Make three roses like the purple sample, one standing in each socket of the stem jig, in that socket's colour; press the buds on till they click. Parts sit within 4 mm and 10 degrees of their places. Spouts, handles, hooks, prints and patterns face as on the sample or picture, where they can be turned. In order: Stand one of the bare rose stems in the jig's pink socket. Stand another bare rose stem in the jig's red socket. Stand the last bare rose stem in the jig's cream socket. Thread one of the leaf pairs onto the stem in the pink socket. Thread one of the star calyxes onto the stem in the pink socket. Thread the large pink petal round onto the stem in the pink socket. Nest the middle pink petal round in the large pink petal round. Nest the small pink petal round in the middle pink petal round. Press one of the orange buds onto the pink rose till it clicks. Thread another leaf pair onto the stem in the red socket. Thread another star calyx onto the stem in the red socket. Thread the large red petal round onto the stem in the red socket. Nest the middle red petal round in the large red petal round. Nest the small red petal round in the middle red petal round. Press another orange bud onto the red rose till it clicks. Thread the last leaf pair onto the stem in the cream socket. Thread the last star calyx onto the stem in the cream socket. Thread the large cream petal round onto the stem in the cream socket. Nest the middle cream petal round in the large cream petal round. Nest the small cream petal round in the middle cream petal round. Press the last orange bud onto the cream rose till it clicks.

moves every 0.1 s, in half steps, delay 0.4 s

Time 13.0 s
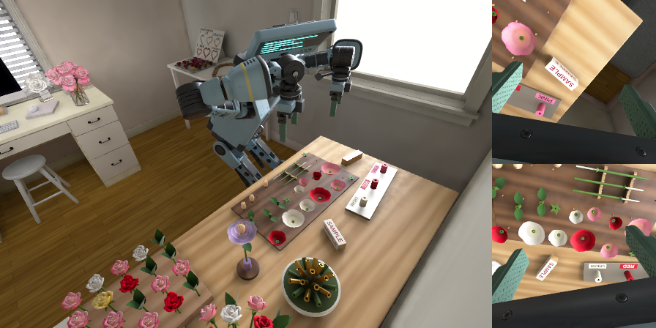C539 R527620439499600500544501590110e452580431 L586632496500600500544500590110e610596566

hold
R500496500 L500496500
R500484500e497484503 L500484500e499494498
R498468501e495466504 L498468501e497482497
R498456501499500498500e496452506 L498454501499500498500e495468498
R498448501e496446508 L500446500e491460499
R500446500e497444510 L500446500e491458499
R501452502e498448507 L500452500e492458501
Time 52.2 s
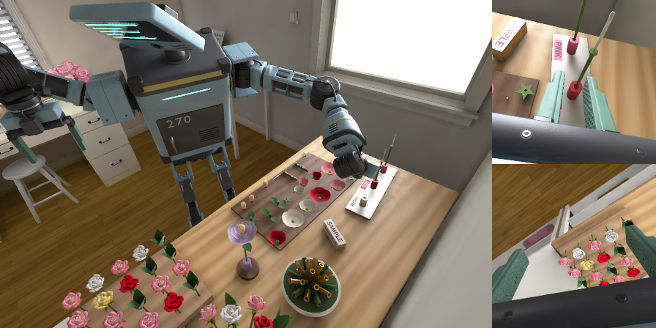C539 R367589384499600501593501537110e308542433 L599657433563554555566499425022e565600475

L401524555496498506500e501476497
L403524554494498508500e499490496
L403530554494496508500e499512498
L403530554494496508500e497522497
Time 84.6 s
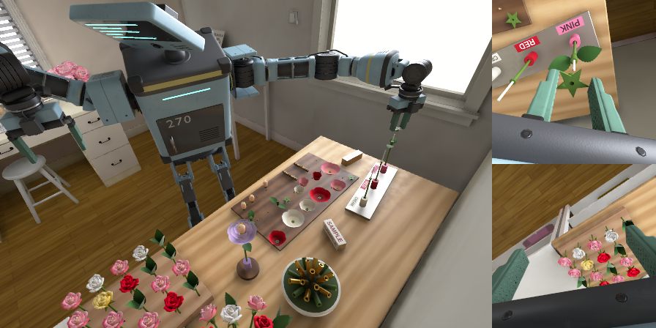C539 R367589384499600500593501537110e308542433 L634638458500600500596500526034e573588503

hold
hold
L497504503
L495508504
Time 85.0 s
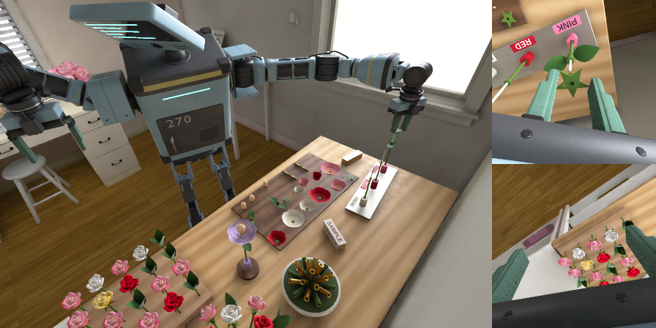C539 R367589384499600500593501537110e308542433 L635639458501600500597499526034e573588503

L495510504
L497510503
L498510501
L500510500498500501500
L500510500
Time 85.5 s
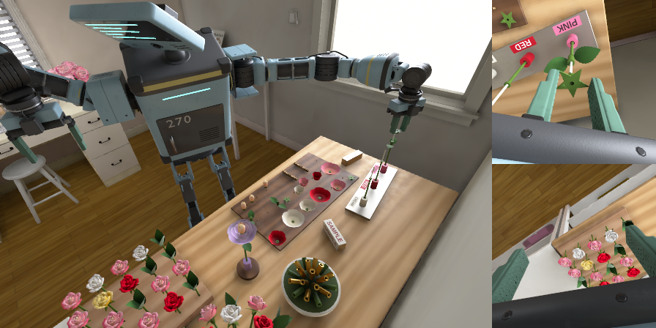C539 R367589384499600500593501537110e308542433 L634640458501600500597499526034e573589505

L500512500
L500512500
L502512499
L502510499
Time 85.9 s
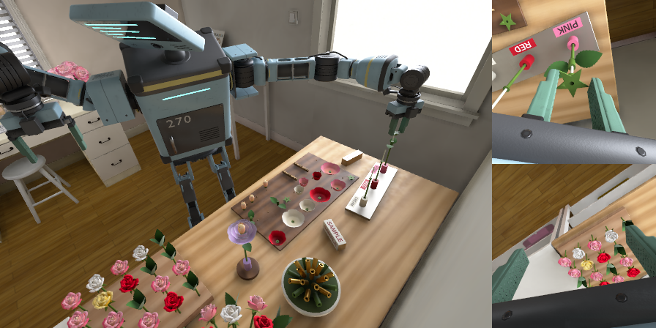C539 R367589384499600500593501537110e308542433 L634642459501600500597499526034e573590506

L501510497
L501512497
L500512500
L500512500
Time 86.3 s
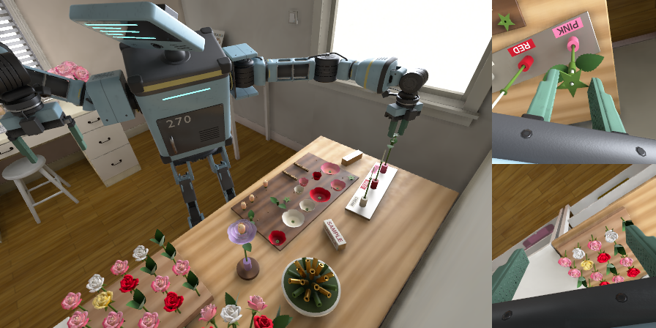C539 R367589384499600500593501537110e308542433 L634645459501600500597500526034e573590505

L502510499
L502512499
L502510499
L500506500
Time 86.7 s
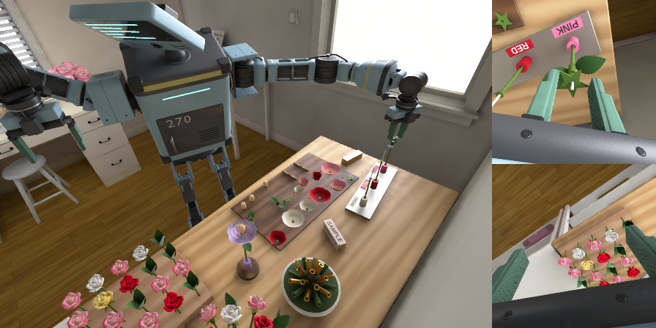C539 R367589384499600500593501537110e308542433 L634647458501600500597499526034e573591505

hold
hold
L500500500500500500510
hold
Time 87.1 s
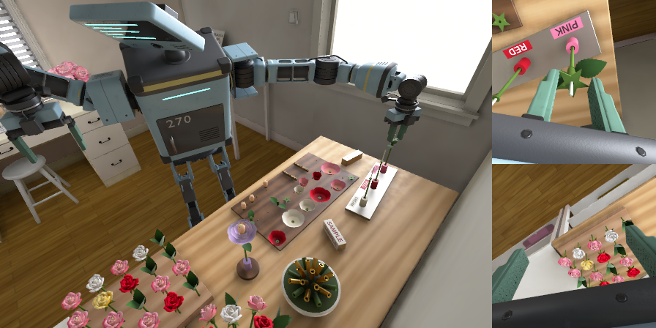C539 R367589384499600500593501537110e308542433 L635649458501600500597499526034e573592504

hold
hold
hold
hold
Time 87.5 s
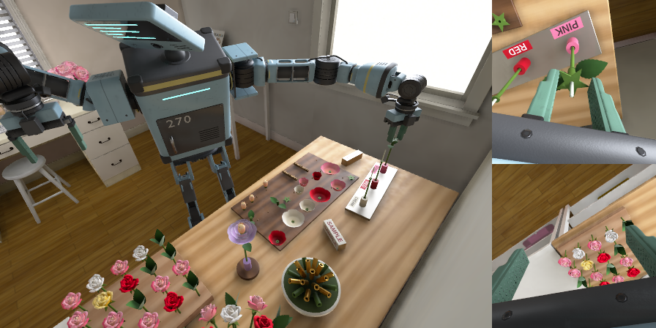C539 R367589384499600500593501537110e308542433 L634650458501600500597499526043e573592504

L498480501e501486504
L494460500
L473444503500502500500
L449442506502504499500
L424464508500504500500
L408492510500504500540
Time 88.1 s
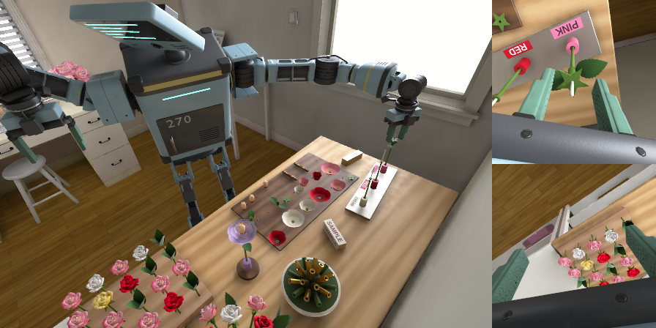C539 R367589384499600501593501537110e308542433 L634645458501600500597500526044e573590506

L402520512501504502540
L403536509501504502540
L407548508501504502530
L409558507
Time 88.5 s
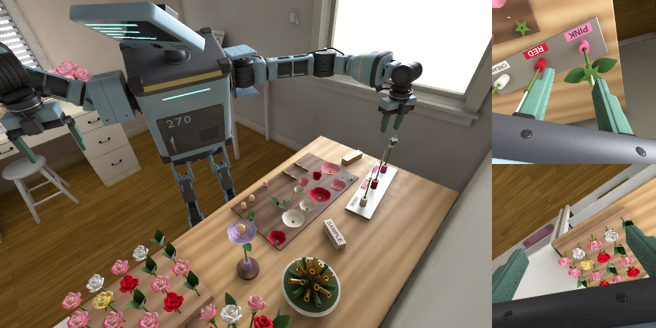C539 R367589384499600500593501537110e308542433 L621638459501600500597499523044e572588520

L415566507501502502500
L422572507501504502500
L432580507
L441584506498504501500
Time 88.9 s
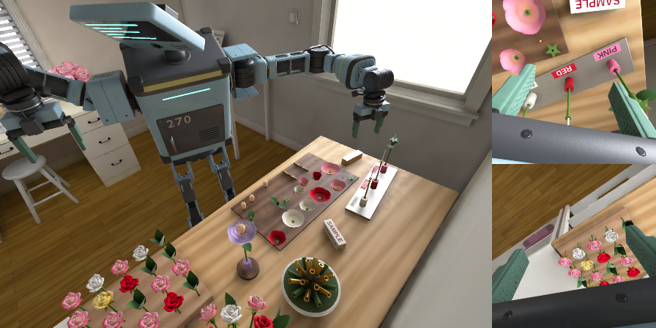C539 R367589384499600501593501537110e308542433 L601645461502600500598498520092e569588532

L453588504
L467586503
L484570502
L494548500500502500500
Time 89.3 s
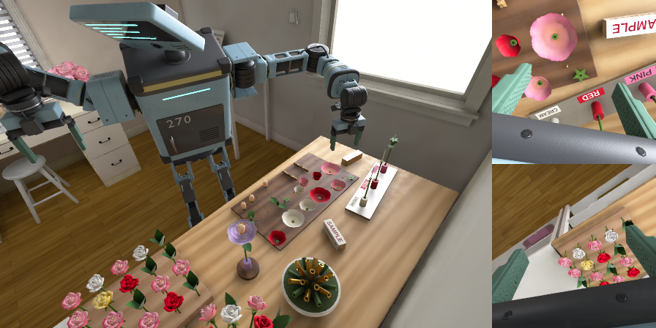C539 R367589384499600500593501537110e308542433 L585662463501600501598498518092e568589535

L498524501
L500508500
hold
hold
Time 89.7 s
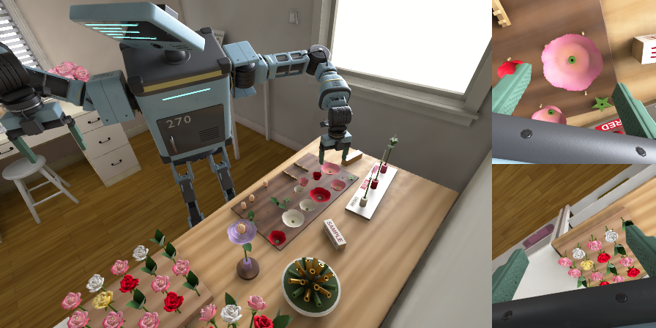C539 R367589384499600500593501537110e308542433 L579679463501600500599499517092e569591532

L500500500500516500500
L500500500500530500500
L500498500500536500500
L500498500501538502500
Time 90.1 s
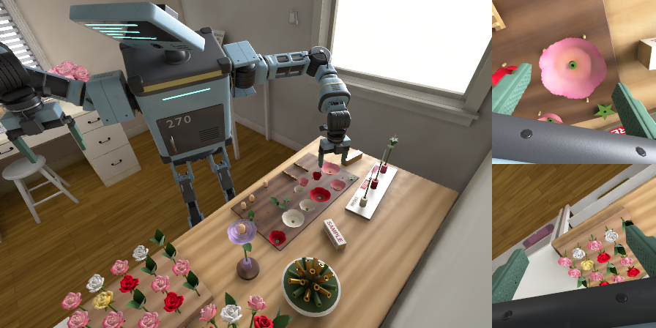C539 R367589384499600500593501537110e308542433 L579680463502600500599498516092e569592531

L500500500501538502500
L500502500500536500500
L500500500500536500500
L500500500500536500500
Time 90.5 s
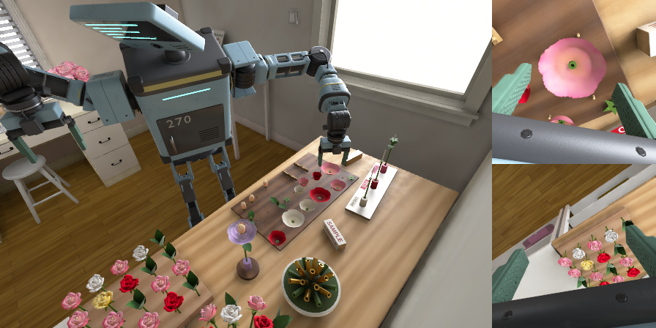C539 R367589384499600500593501537110e308542433 L579680463501600500600499491092e569592531

L500500500500536500500
L500500500500534500500
L500500500500522500500
hold
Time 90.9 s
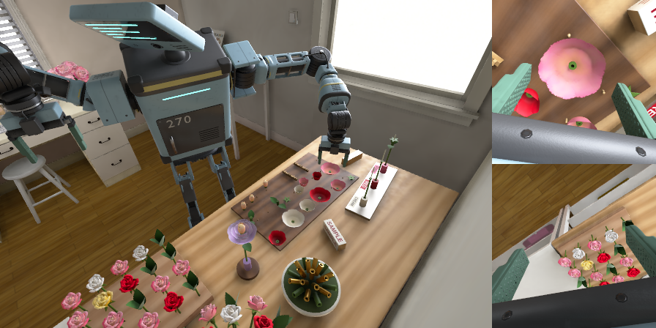C539 R367589384499600500593501537110e308542433 L579680463501600500593499464092e569592531

hold
L498512501
L499524503
L499532503
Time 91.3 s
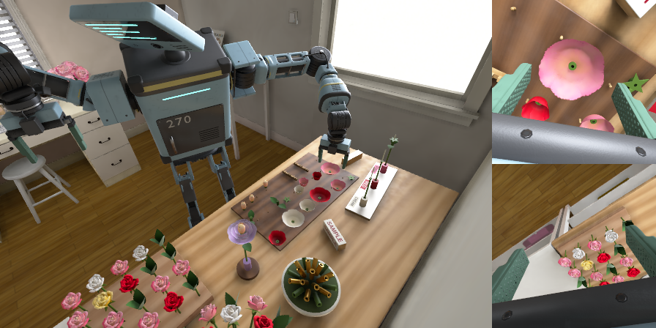C539 R367589384499600500593501537110e308542433 L579680463501600500586499449092e569592531

L500534500
L500534500
L500526500
L500514500
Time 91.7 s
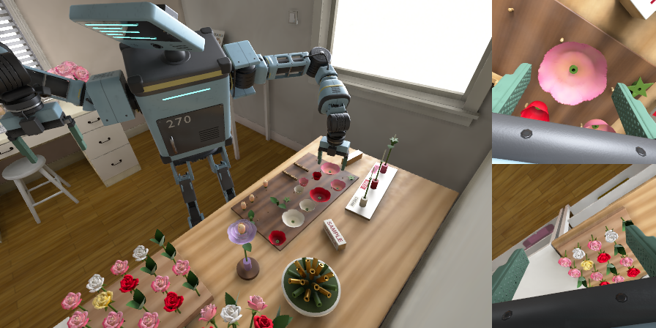C539 R367589384499600500593501537110e308542433 L579685463501600500586499449092e569593530

hold
hold
L500500500500500500495
hold
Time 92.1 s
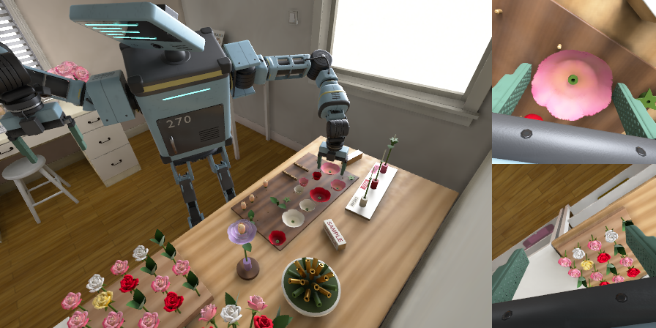C539 R367589384499600500593501537110e308542433 L579690463501600500586499449092e570595528

hold
hold
hold
L500496500
L500492500500500500478
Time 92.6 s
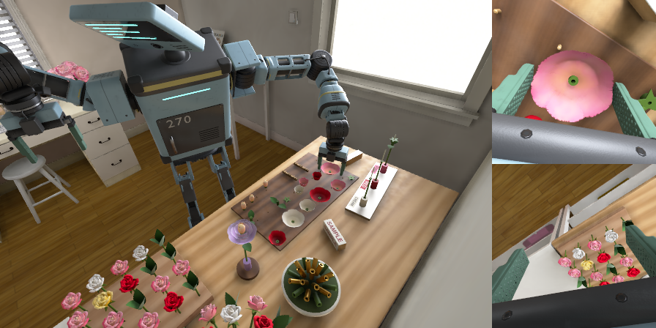C539 R367589384499600500593501537110e308542433 L579690463501600500586499449087e570595528

L500488500
L500486500500500500490
L500486500500500500495
L500486500
L500488500
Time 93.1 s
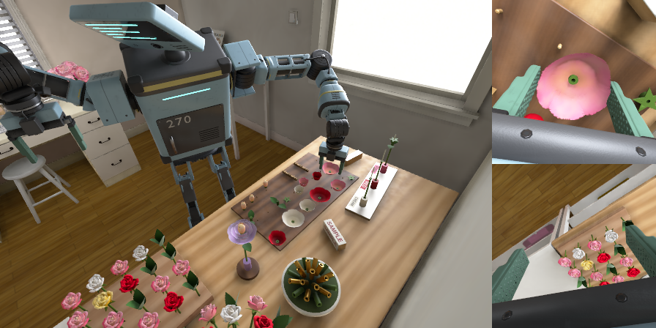C539 R367589384499600500593501537110e308542433 L579689463501600500586499449065e570594528

L500486500
L500484500
L499482498
L500486500
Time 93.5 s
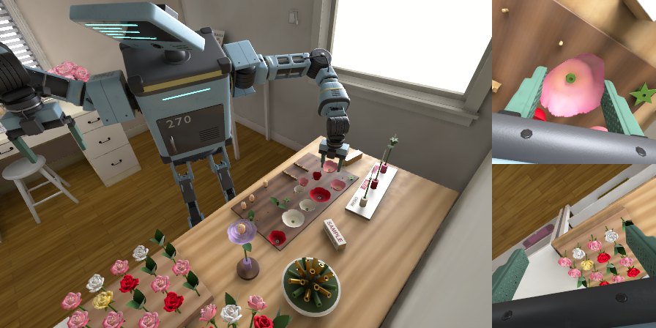C539 R367589384499600500593501537110e308542433 L579686463501600500586499449060e569593529

hold
hold
hold
hold
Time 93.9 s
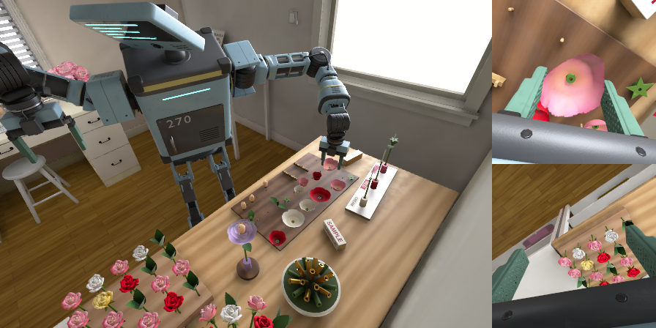C539 R367589384499600500593501537110e308542433 L579682463501600500586499449060e569592531

L502488499
L502472499500498500500
L506454498500496500500
L513442495500494500500
L524432496500492500500
L534428494500490500500
